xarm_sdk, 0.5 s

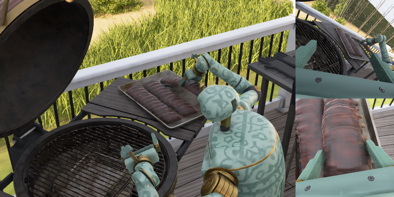R 361 -613 83, 47 -35 -81, -66 -75 -6, 84. L 407 165 246, 38 -92 -8, -85 -38 37, 110. Camera 58 1274 1155, 23 -82 -52, -97 -26 -2
right.set_servo_cartesian([361.3, -613.1, 83.3, -175.5, -35.6, -43.8])
right.set_gripper_position(653)
left.set_servo_cartesian([407.1, 164.5, 246.0, 101.5, -67.7, 12.0])
left.set_gripper_position(850)

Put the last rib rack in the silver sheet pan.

right.set_servo_cartesian([353.1, -607.6, 23.8, -180.0, -34.2, -41.1])
right.set_gripper_position(614)
left.set_servo_cartesian([406.9, 165.0, 246.1, 101.3, -67.7, 12.2])
